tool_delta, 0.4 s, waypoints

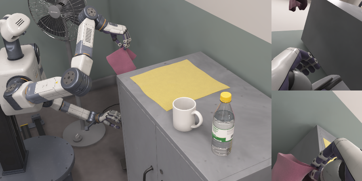R -101 709 1498, 23 97 -3, 96 -23 15, 0, tips 15 37 125, 21 52 126, 5 52 126, -12 47 122, -27 49 110. L -194 1322 1694, 84 30 -45, -18 94 27, 46, tips 15 -16 124, 21 -77 125, 4 -78 125, -12 -78 122, -27 -80 110. Base. Camera 1689, -3 54 84, 100 6 0

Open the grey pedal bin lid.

R500500500500500500500t504533484i499480491m500491495r500501500l500500500 L488497524501500499499t500500500i500499500m500500500r500500500 B500500500
